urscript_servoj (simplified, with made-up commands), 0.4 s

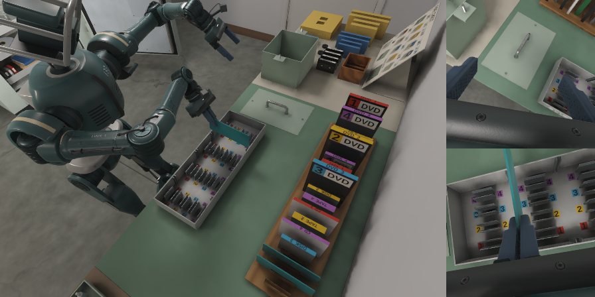R joints 90 -9 -93 85 -123 101 111, 467 100 151, 55 -20 -81, -33 -94 0, 3. L joints 84 84 -62 119 -106 73 36, 484 381 293, 70 0 -71, -1 -100 0, 110. Torso joints 410. Base. Camera 708 -553 892, -20 58 -79, 97 23 -7
right: servoj([1.5696, -0.1612, -1.6171, 1.4773, -2.1471, 1.7679, 1.9315])
right: rq_move(249)
left: servoj([1.4662, 1.4646, -1.0836, 2.0839, -1.8441, 1.2721, 0.6321])
left: rq_move(0)
set_torso([0.410])
set_base([0.000, 0.000, 0.0000])

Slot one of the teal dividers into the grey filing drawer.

right: servoj([1.5387, -0.2242, -1.6382, 1.4193, -2.1653, 1.7497, 1.9504])
right: rq_move(255)
left: servoj([1.4654, 1.4667, -1.0837, 2.0847, -1.8434, 1.2689, 0.6315])
set_base([0.000, 0.000, -0.0001])
